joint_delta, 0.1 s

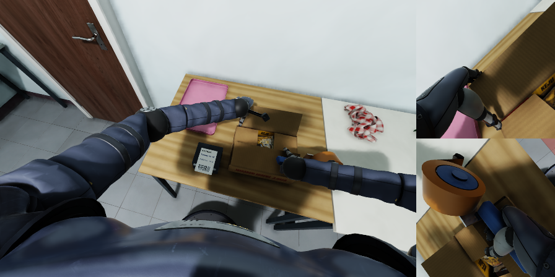R joints 48 56 -98 115 14 -77 -105, 447 -312 114, 89 -14 -42, -45 -34 -83, 0, tips -8 19 123, 19 32 84, 6 29 78, -8 24 74, -19 27 72. L joints 58 -2 -88 54 21 -45 62, 637 -109 120, 14 -4 -99, -94 32 -14, 96, tips 15 12 123, 21 -109 123, 4 -107 125, -13 -107 121, -28 -104 102. Torso joints 843. Base. Head 7 60. Camera 117 8 757, 49 6 -87, 12 -99 0

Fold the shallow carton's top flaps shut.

R499495498496496494499500t499505500i499499498m500499494r500499492l502500498 L496541516606503449481500t500500500i500503501m500500500r500500500l500500500 T502
